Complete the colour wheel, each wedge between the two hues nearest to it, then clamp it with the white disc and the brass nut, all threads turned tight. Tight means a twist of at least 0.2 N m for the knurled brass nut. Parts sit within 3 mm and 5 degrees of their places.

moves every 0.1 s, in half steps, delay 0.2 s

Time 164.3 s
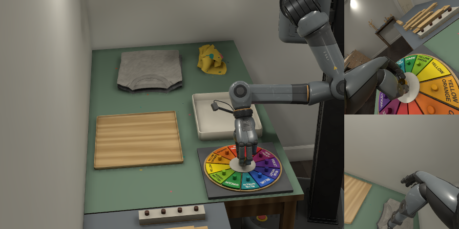C532 R479678756499600499402500519096t517487622i529606623m506607625r482607621e551647826 L551787641500600500488500599017t521470623i525436623m506436623r487460560e636740675

L498498500500548502500t496474491i499510497m500510496
L498498500500534502500t497487496i500506498m500505498
L502500500500516500500t500501500i500499500m500501500r500501501
L502500498i500498501m500500499
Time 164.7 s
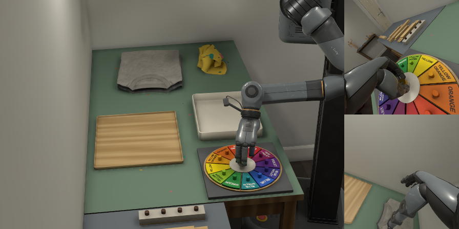C532 R479678756499600499402500519096t517487622i529606623m506607625r482607621e551647825 L551787641500600500522500598017t522470623i525437623m506436624r487459558e646730668

Lt499502500i500498501m500499500
Lt499502500i500497500m500498500
Lt499502500i500497500m500497500
Lt497507500i501494500m500493500r500500503
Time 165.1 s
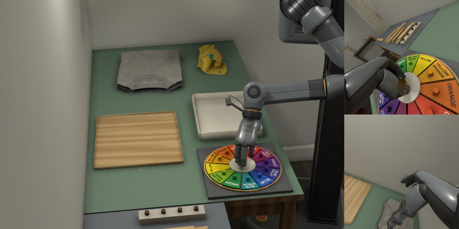C532 R479678756499600499402500519096t517487622i529606623m506607625r482607621e551647826 L551787641500600500528500596022t522473623i525434624m506434624r487460559e648727667

Lt495508500r500500505
Lt496505501m500496501r500500505
Li500498501r500500505
L500500500500490500500t499500500
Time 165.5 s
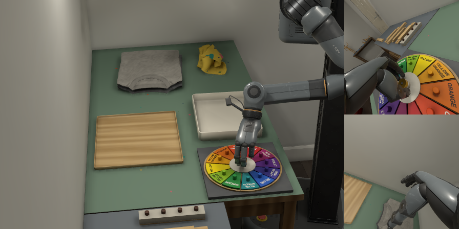C532 R479678756499600499402500519096t517487622i529606623m506607625r482607621e551647826 L551787641500600500528500596033t520478623i526429624m506429624r487460561e648727667

L498500500500468500500i500499500
L498500498500446500500e454554529
L498498498500430500500
L498498498500426500500
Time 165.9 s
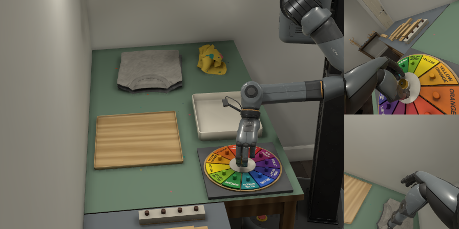C532 R479678756499600499402500519096t517487622i529606623m506607625r482607621e551647826 L551787640500600500513500599036t517480624i526427625m506427625r487460566e646731669

L498500500500434498500e431550536
L500500500498456498500
L500500500498480498500
L502500500
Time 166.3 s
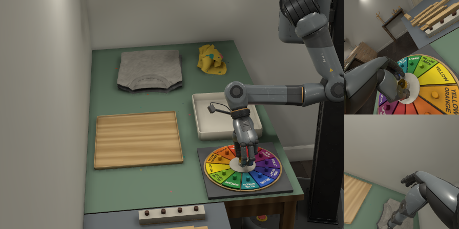C532 R479678756499600499402500519096t517487622i529606623m506607625r482607621e551647826 L550787640500600500465500594037t517480623i526427624m506427625r487460566e632743677

L502500500500500500500
hold
hold
Lt500494500i500505500m500506500
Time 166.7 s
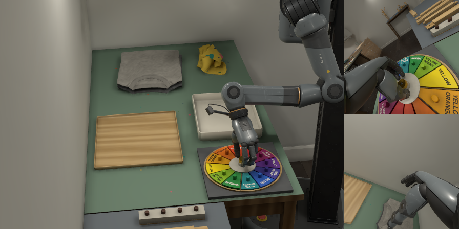C532 R479678756499600499402500519096t517487622i529606623m506607625r482607621e551647826 L551787640500600500460500592037t517480623i526427624m506427625r487460566e629745678

Lt500489500i499510500m500510500
Lt500495499i500501500m500502499
Lt501485496i499507498m500507497r500499498
Lt502474491i499511496m500511495r500500497
Lt503467487i499516495m500515494
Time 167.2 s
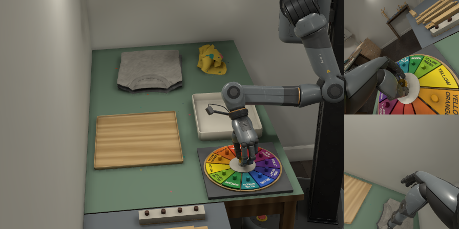C532 R479678756499600499402500519096t517487622i529606623m506607625r482607621e551647826 L550787640500600500460500592024t517474624i525433625m506434625r487460566e630745678

L502498498500508500500i499512496r500500497
L502498498500522500500t503468487i499512497m500516494r500500497
L502498498500536500500r500500497
L504498498500548500500t502470488r500500497
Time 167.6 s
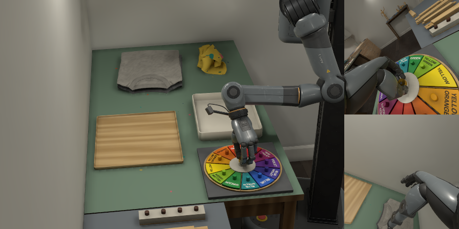C532 R479678756500600499402500519096t517487622i529606623m506607625r482607621e551647826 L550788641500600500462500593018t517470623i525437623m506435623r487460563e630744678

L502500498500556500500t501472488i499510496m500514494e559452463
L502500500500560500500t498476491i499509497m500511496r500499497
L502500500500558500500t495479492i499508497m500509496
L502500500502548502500t493480493i499508498
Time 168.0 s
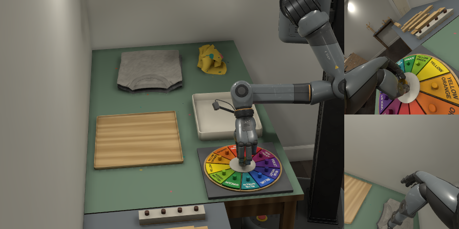C532 R479678756499600499402500519096t517487622i529606623m506607625r482607621e551647826 L551787641500600500488500599017t522470623i525437624m506436624r487460560e639737673

L502500500502534500500t496490497i500504499m500505498
L504500498500516500500t501500500i500499500m500501500r500501501
L504500498t501501500i500498500m500500499
Lt501502500i500498500m500499500
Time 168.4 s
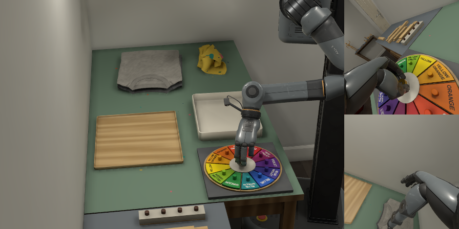C532 R479678756500600499402500519096t517487622i529606623m506607625r482607621e551647826 L550787641500600500527500596017t522469623i525437624m506435624r487459557e647728667

Lt500502500i500497500m500498500
Lt500502500i500497500m500498500
Lt496508500i501492500m500494500r500500503
Lt494508501i501494501r500500505
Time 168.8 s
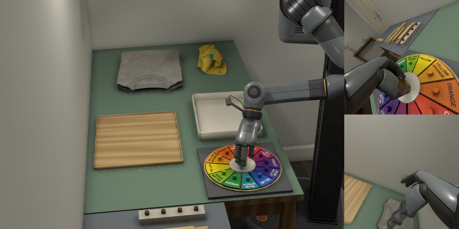C532 R479678756499600499402500519096t517487622i529606623m506607625r482607621e551647826 L551787641500600500528500596022t525472623i525434624m506434624r487460558e648728667

Lt494506501m500496501r500500506
Lm500498501r500500505
L500500500500490500500t498500500e492508499
L500500500500468500500r500500502e474530513
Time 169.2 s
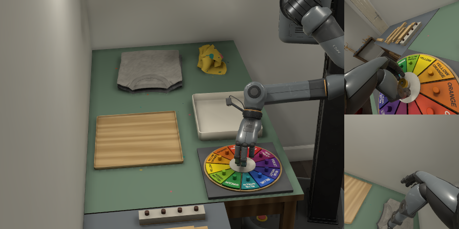C532 R479678756499600499402500519096t517487622i529606623m506607625r482607621e551647825 L551787641500600500528500596036t519480624i526427625m506428624r487460563e648727667

L498500498500446500500
L498498498500428500500
L498498498500426498500e429564542
L498500500500436498500
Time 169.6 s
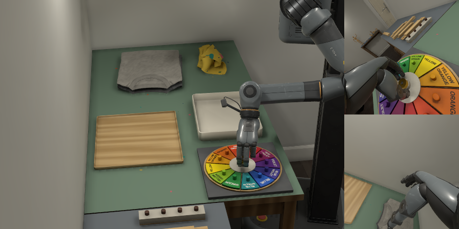C532 R479678756499600499402500519096t517487622i529606623m506607625r482607621e551647825 L551787641500600500513500599036t517480624i526427625m506427625r487460566e643733670

L500500500498456498500
hold
L502500498500494500500
hold
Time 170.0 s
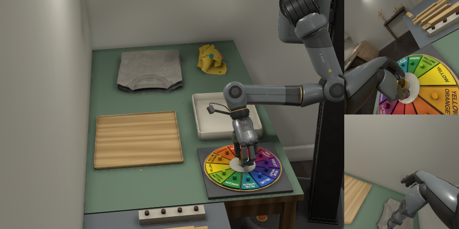C532 R479678756499600499402500519096t517487622i529606623m506607625r482607621e551647826 L550787640500600500463500593036t517480624i526427625m506427625r487460566e630744678

hold
Lt500494500i499506500m500506500
Lt500489500i499510500m500510500
Lt500491498i500504499m500504498r500500499
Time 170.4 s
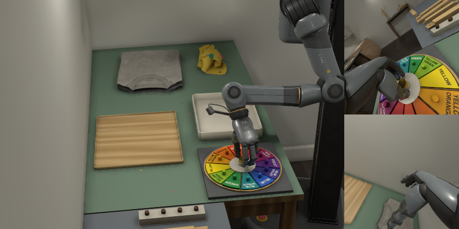C532 R479678756499600499402500519096t517487622i529606623m506607625r482607621e551647826 L551787640500600500460500592036t517480624i526427625m506427625r487460566e630745679

Lt499500500i500502500m500502500r500500501
Lt500498499i500501500m500502500
Lt501485496i499508498m500508498r500499499
Lt503472490i499514495m500514494r500500497
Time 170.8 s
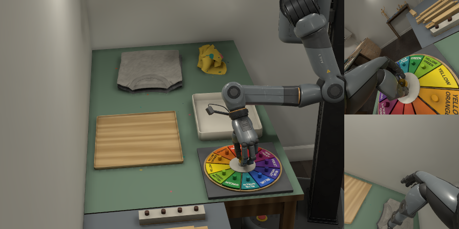C532 R479678756499600499402500519096t517487622i529606623m506607625r482607621e551647826 L551787640500600500460500592024t517474623i525434624m506433624r487460566e630745679

Lt503466487i499516495m500516493
L500498500500508500500t503468488i499513496m500515494r500500497
L502498500500522500500t503470488r500500497
L502498498500538500500t503472489i499511496m500514494r500500497
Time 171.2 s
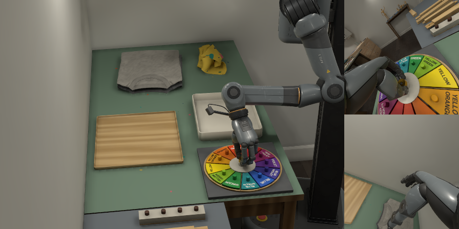C532 R479678756500600499402500519096t517487622i529606623m506607625r482607621e551647826 L550788640500600500461500592018t517471623i525438624m506436624r487460564e630745679

L502498498500550500500t501476491i499509497m500512495r500500497e550462468
L502498500500556500500t499479493i499508497m500510496r500500497
L502498500500560502500t497482494i499507498m500508497
L502498500500556502500t495483495m500507497r500499498e553442464
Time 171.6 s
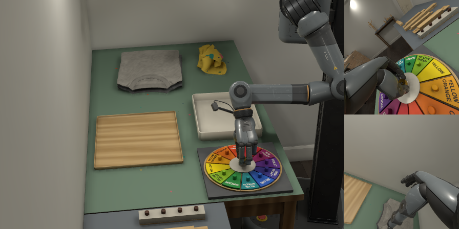C532 R479678756500600499402500519096t517487622i529606623m506607625r482607621e551648826 L550787641500600500489500599017t521471623i525438624m506437624r487460560e637740675

L502498500500548500500t493484495i500506498r500499498
L506500501500532500500t496492498i500502499m500504498r500500499
Lt501501500i500499500m500501500r500501501
L504500498500504500500t501502500i500498500m500500499
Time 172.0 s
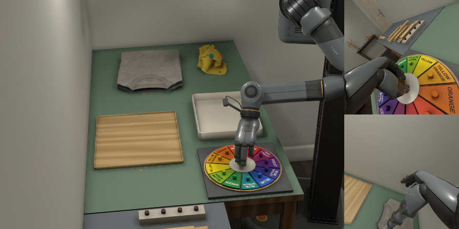C532 R479678756500600499402500519096t517487622i529606623m506607625r482607621e551647826 L550787641500600500525500597017t521471623i525439624m506436624r487459558e646729668

Lt500502500i500498500m500499500
L502500500t500502500i500498500m500498500
Lt500502500i500497500m500497500
Lt497507500i501492500m500493500r500500503
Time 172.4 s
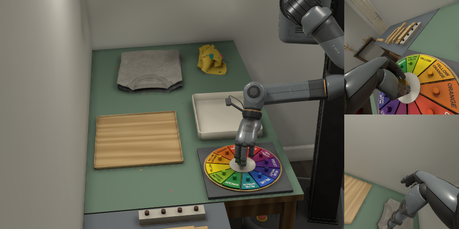C532 R479678756499600499402500519096t517487622i529606623m506607625r482607621e551647825 L551787641500600500528500596022t523473623i525435624m506435624r487460559e648727667

Lt495506500r500500505
Lr500500505
Lt497501500r500500505
L500500500500490500500t498500500m500499500
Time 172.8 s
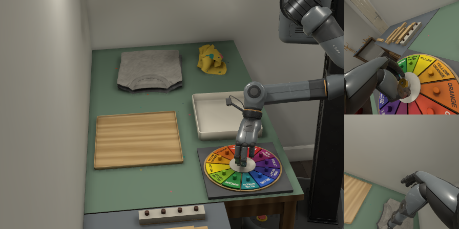C532 R479678756499600499402500519096t517487622i529606623m506607625r482607621e551647825 L551787641500600500528500596035t520479623i526428624m506428624r487460562e648727667

L498500500500468500500
L498500498500446500500e454554529
L498498498500430500500
L498498498500426500500
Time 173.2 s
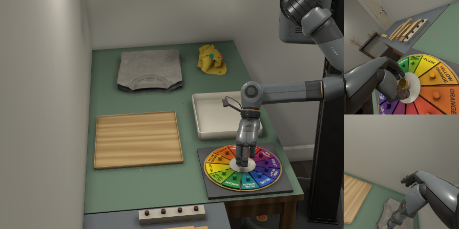C532 R479678756499600499402500519096t517487622i529606623m506607625r482607621e551647825 L551787640500600500513500599036t517480623i526427624m506427624r487460566e646731669

L498500500500434498500
L500500500500456498500e451530520
L502500500500480500500
hold
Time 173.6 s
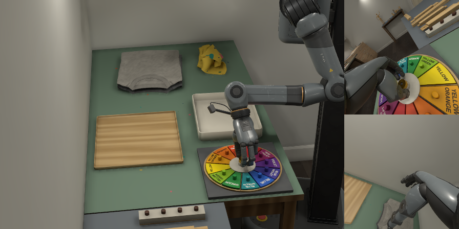C532 R479678756499600499402500519096t517487622i529606623m506607625r482607621e551648825 L550787640500600500469500595036t517480623i526427624m506427624r487460566e632743678

hold
hold
Lt500495500i500504500m500505500
Lt500489500i499509500m500511500
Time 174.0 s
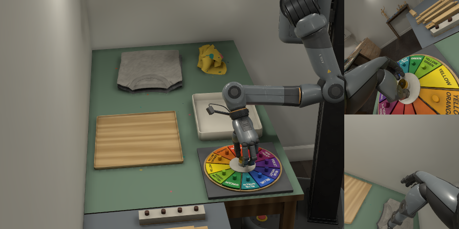C532 R479678756499600499402500519096t517487622i529606623m506607625r482607621e551648826 L551787640500600500460500592036t517480623i526427624m506427624r487460566e630745678

Li499510500
Lt500493499i500501500m500502499
Lt502482494i500503498m500504496r500500498
Lt503471488i499509496m500511494r500500497
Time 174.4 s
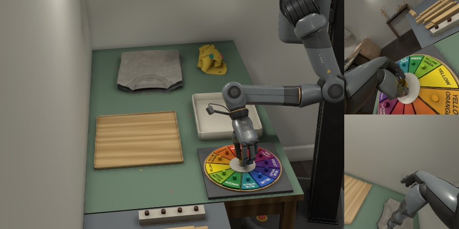C532 R479678756499600499402500519096t517487622i529606623m506607625r482607621e551648825 L551787640500600500461500592022t517474624i525436624m506435625r487460566e630745678

L500500498500506500500t503470487i499511496m500513494
L502498496498520500500r500500497
L502498496498536500500t503470488i499512497m500517494r500500497
L502498496500550500500
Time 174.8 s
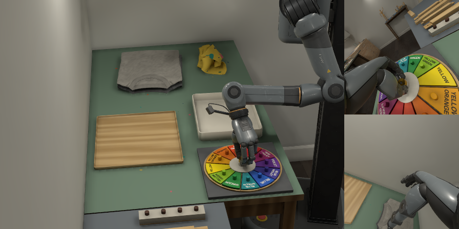C532 R479678756500600499402500519096t517487622i529606623m506607625r482607621e551648826 L550788641500600500464500593018t517470622i525436623m506434623r487460564e630744678

L502498496500558500500m500516494r500500497e557450462
L502498498500560500500t499471488m500514494
L502498500500556500500t496474490i499509497m500511496r500499497
L502500500500548500500t493477491i499508497m500509496
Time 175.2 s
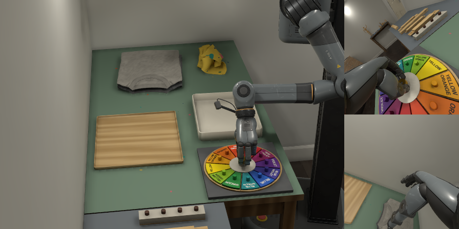C532 R479678756499600499402500519096t517487622i529606623m506607625r482607621e551648825 L551787641500600500499500600016t523470623i525437623m506436623r487460560e640737673

L504500498500532500500t496489497i500504499m500505498r500500499
Lt501501500i500498500m500501499r500501502e516476486
Lt501502500i500497500m500501499r500501502
L504500498500502500500t500502500i500497501m500500499
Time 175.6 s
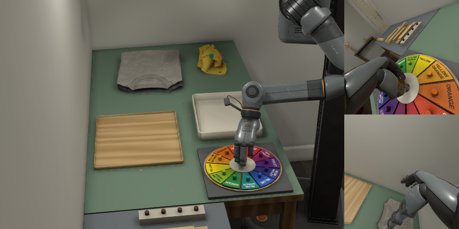C532 R479678756500600499402500519096t517487622i529606623m506607625r482607621e551648826 L550787641500600500528500596016t523469623i525438623m506435624r487459558e647729667

Lt499502500i500497501m500499500
Lt499502500i500497500m500498500
Lt496508500i501494500m500493500r500500503
Lt493509501m500494501r500500505
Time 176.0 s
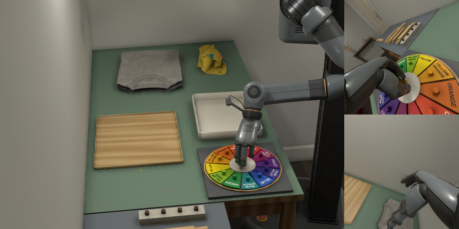C532 R479678756499600499402500519096t517487622i529606623m506607625r482607621e551647826 L551787641500600500528500596021t525472623i525434624m506434623r487460560e648727666

Lt494506500i500496501m500495501r500500505
Lt496502500i500498501r500500504
L500500500500488500500
L500500500500468500500i500499500
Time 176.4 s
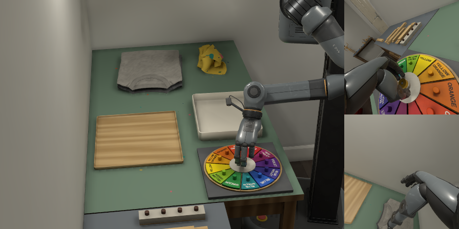C532 R479678756499600499402500519096t517487622i529606623m506607625r482607621e551647826 L551787641500600500529500596035t519480624i526428624m506428624r487460564e648727666

L498500498500446500500
L498500498500430500500e437566541
L498500498500426500500
L500498498500436498500
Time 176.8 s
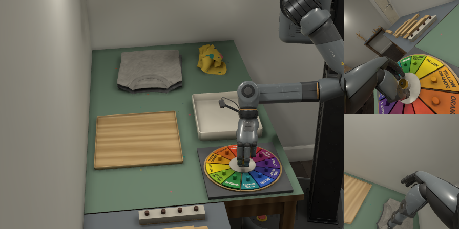C532 R479678756499600499402500519096t517487622i529606623m506607625r482607621e551647826 L551787640500600500507500600037t517480623i526427625m506427624r487460566e643734671

L500498500500456498500
L500500500498480500500
L502500500498494500500
hold
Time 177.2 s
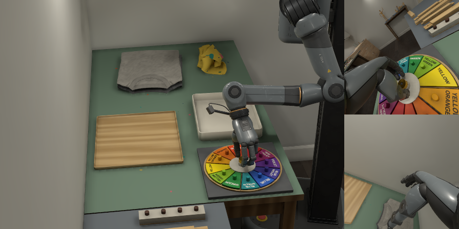C532 R479678756499600499402500519096t517487622i529606623m506607625r482607621e551647826 L550787640500600500463499593037t517480623i526427624m506427624r487460566e630744679

hold
Lt499495500i500505500m500505500
Lt499489500i499510500m500511500
Lt500496500i500502500m500502500r500499500
Lt501485496i499507498m500507497r500499498
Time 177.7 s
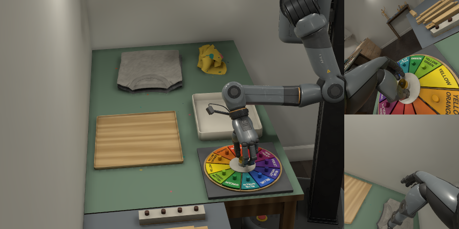C532 R479678756499600499402500519096t517487622i529606623m506607625r482607621e551647826 L551787640500600500460500592035t517479623i526428624m506428624r487460566e630745679

L500500498t503474491i499511496m500510495r500500497
Lt504467486i499515495m500515494r500500497
Lt504469487r500500497
Lt504468487i499513496m500515494r500500497
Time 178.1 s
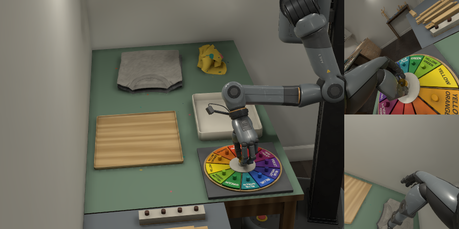C532 R479678756499600499402500519096t517487622i529606623m506607625r482607621e551647826 L550787641500600500460500592020t517472623i525436623m506435623r487460564e630745679

L502498496500508500500m500516494r500500497
L502498498500522500500t504469487i499512496m500515494r500500497
L502500498500536500500t503471488i499511496m500514494e540472472
L502500498500548500500t502473490i499510497m500513495r500499498
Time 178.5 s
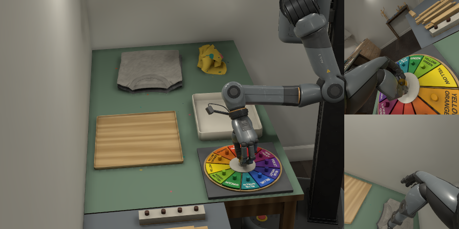C532 R479678756500600499402500519096t517487622i529606623m506607625r482607621e551647826 L550787641500600500463500593018t517471623i525437623m506435623r487460561e630744679

L502500498500556500500t500475491i499509498m500511496r500499498
L502500500500560500500i499508497m500510496
L502500500500556500500t496477492i499508497r500499499e551444462
L502500500502548500500t495479492m500509496
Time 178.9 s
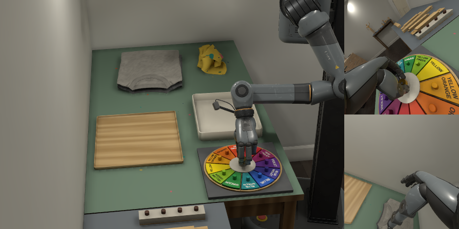C532 R479678756499600499402500519096t517487622i529606623m506607625r482607621e551647826 L551787641500600500494500600017t521470623i525437624m506436623r487459558e640737673

L500500500502532500500t497489497i500505499m500504499
L498500500500516502500t501500500i500501500m500499500r500501500
Lt501501500i500501500m500499500
L502500500500502500500t501501500i500499500m500499500
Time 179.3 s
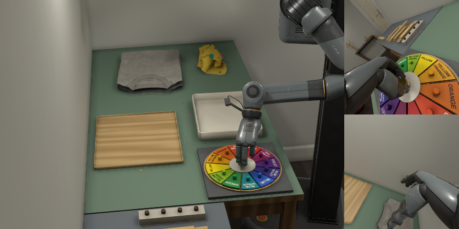C532 R479678756499600499402500519096t517487622i529606623m506607625r482607621e551648825 L551787641500600500526500597018t522470623i525435624m506436623r487458557e648728667

Lt500501500i500498500m500498500
Lt500502500i500497500m500497500
Lt497508500i501492500m500493500r500500504
Lt496507500r500501505
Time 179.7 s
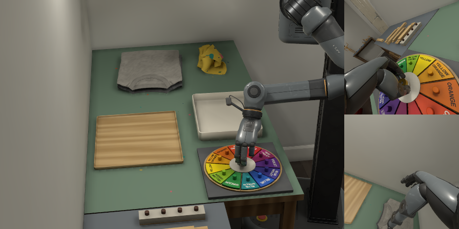C532 R479678756499600499402500519096t517487622i529606623m506607625r482607621e551648825 L551787641500600500529500596022t523473623i525434624m506434624r487459557e648727667

Lt496505500i500496500r500501506
Lt497502501m500499501r500500506
L500500498500488500500i500500501
L498500498500468500500t499500500r500500503
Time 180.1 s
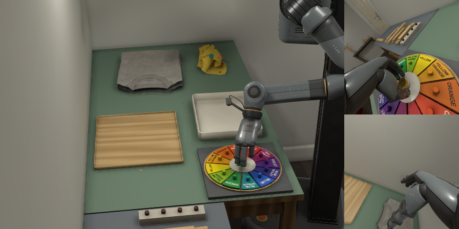C532 R479678756499600499402500519096t517487622i529606623m506607625r482607621e551648825 L551787641500600500529500596036t519480623i526427624m506427624r487460563e648727667

L498500498500446500500e454552531
L498500498500428500500
L498500498500426500500t499500500
L498500500500436498500
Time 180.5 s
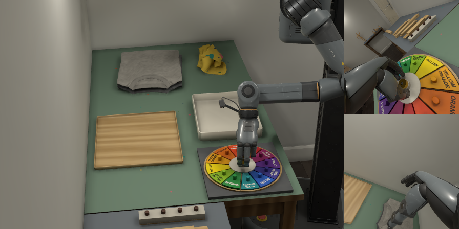C532 R479678756499600499402500519096t517487622i529606623m506607625r482607621e551647825 L551787640499600500500500600037t518480624i526427625m506427625r487460567e643733670

L500498500498456498500
L502500500500480498500e479512506
hold
L500500500500500500500
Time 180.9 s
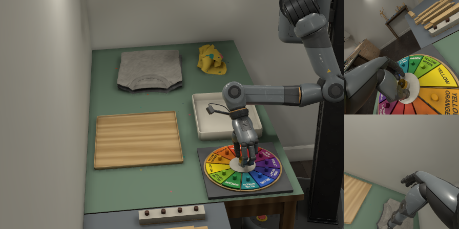C532 R479678756500600499402500519096t517487622i529606623m506607625r482607621e551647826 L551787640500600500461500592037t517480624i526427625m506427625r487460567e630744679

hold
Lt500494500i499506500m500506500
Lt500489500
Li499507500m500506500
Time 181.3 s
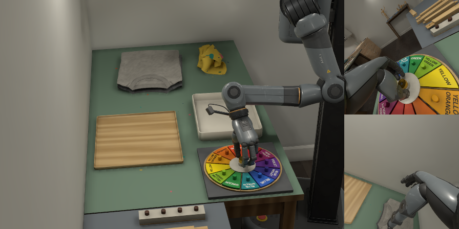C532 R479678756499600499402500519096t517487622i529606623m506607625r482607621e551647826 L551787640500600500460500592037t517480624i526427625m506427625r487460567e630745679

Lt500496500i499507500m500506500
Lt501497499i500503499m500502499
Lt501487496i500506498m500506497r500500498
Lt502478492i499509496m500509495r500500497
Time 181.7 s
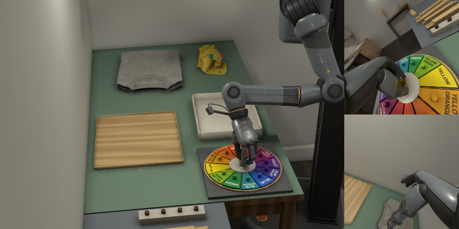C532 R479678756499600499402500519096t517487622i529606623m506607625r482607621e551647826 L550787640500600500460500592022t517473624i525435625m506434625r487460567e630745679

Lm500509496
L502498498500508500500t502477492i499509497m500510496r500500497
L502496498500522500500t503476491i499510497m500512495r500500497
L502496498500536500500t503475491r500500497
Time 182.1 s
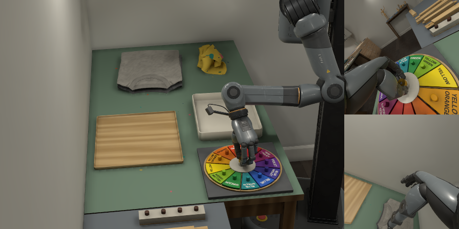C532 R479678756500600499402500519096t517487622i529606623m506607625r482607621e551647826 L550788641500600500461500592019t517471623i525437624m506435624r487460564e630745679

L502498498498548502500t502476491r500500497
L502498498498556502500t500477492i499509497m500510496r500500497e557452460
L502498500500560500500
L502498500500556500500t495481494i500507498m500507497r500499498
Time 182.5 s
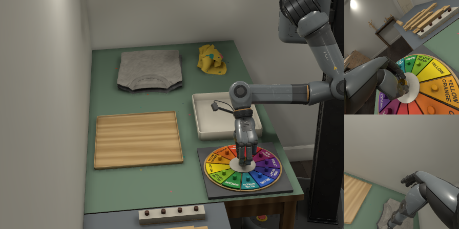C532 R479678756500600499402500519096t517487622i529606623m506607625r482607621e551647826 L550788641500600500488500599017t521471623i525437624m506436624r487460560e637740675

L502498500500548500500
L504498500500534500500t496491497i500504499m500504498
Lt501501500i500499500m500501500r500501501
Lt501502500i500498500m500501500
